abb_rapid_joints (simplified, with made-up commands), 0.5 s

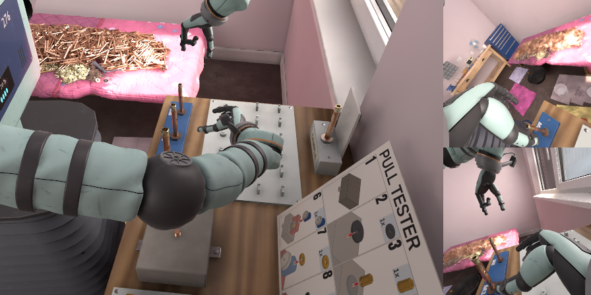R joints 81 23 -97 62 -17 56 127, 432 104 114, -76 46 -45, 52 86 0, 41, tips 13 3 105, 13 76 106, 5 37 62. L joints 92 65 -91 101 -118 135 -26, 405 280 192, 0 -1 -100, 88 -47 0, 40, tips 13 -3 105, 13 -75 106, 5 -36 62. Torso joints 262. Base. Camera 387 -512 668, 8 68 -72, 100 -8 4
T_ROB_R: MoveAbsJ [80.6,23.4,-97.2,62.0,-17.5,55.7,127.3], v10, fine, tool0;
T_ROB_R: g_MoveTo 40.9;
T_ROB_R: Set_thumb [12.8,2.6,104.8];
T_ROB_R: Set_index [12.9,75.6,105.5];
T_ROB_R: Set_middle [5.1,36.7,62.4];
T_ROB_L: MoveAbsJ [92.3,64.6,-91.2,100.5,-117.7,135.1,-25.6], v10, fine, tool0;
T_ROB_L: g_MoveTo 40.3;
T_ROB_L: Set_thumb [12.9,-2.8,104.6];
T_ROB_L: Set_index [12.9,-74.9,105.9];
T_ROB_L: Set_middle [5.4,-36.4,62.2];
Set_torso [262.5];
Set_base [0.0,0.0,0.0];

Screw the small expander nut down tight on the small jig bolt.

Stop;
